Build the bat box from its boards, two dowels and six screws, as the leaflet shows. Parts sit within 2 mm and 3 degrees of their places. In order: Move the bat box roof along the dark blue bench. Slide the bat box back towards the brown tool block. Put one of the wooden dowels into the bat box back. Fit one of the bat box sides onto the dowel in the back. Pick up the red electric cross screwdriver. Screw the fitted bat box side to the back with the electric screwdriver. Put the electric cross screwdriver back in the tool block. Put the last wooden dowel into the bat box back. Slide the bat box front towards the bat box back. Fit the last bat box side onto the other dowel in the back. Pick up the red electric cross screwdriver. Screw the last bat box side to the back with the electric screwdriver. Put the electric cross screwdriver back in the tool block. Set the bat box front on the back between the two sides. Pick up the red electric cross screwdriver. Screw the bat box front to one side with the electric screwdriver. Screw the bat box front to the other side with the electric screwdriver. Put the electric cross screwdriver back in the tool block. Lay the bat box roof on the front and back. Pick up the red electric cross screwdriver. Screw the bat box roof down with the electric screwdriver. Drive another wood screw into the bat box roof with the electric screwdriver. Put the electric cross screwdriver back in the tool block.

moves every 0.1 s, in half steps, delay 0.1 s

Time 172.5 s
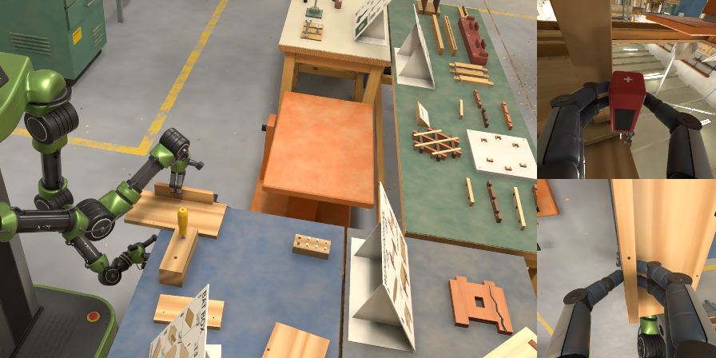C539 R450813614498599488486488402012t500489643i512518647m488518646e393793548 L437883610593470520479500598035t500526644i512474646m488474646e339835609

Rt500497499i500503499m500503499
Rt500490501i500507500m500508500
Rt500488502i500507500m500508500
Rt500490502i500505500m500504501
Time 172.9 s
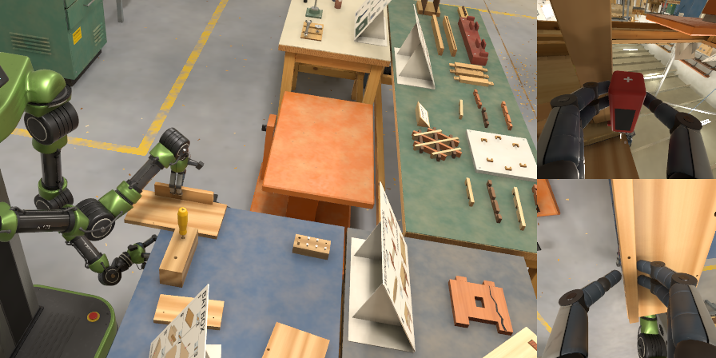C539 R450813614498599488486488402027t500480644i512524647m488525646e393793548 L437883610593470520479500598035t500526644i512474646m488474646e339835609

Rt500494501
hold
hold
Rt500499501
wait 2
R497490500
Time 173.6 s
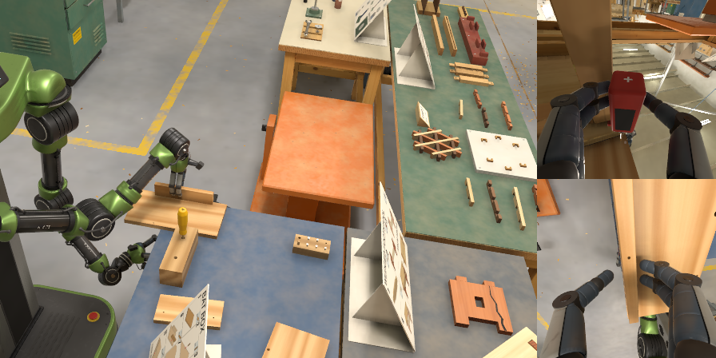C539 R450813614498599488486488402035t500473646i512526647m488526647e393793548 L437883610593470520479500598035t500526644i512474646m488474646e339835609

R497478500
R497462503
R499452504
R499450504
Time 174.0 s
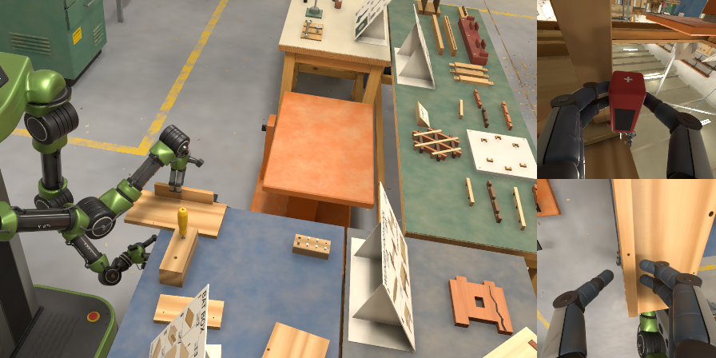C539 R450809614498599488486488402035t500473646i512526647m488526647e394791549 L437883610593470520479500598035t500526644i512474646m488474646e339835609

R499458504
R497472500
Lt500468485i500528489m500528489
hold
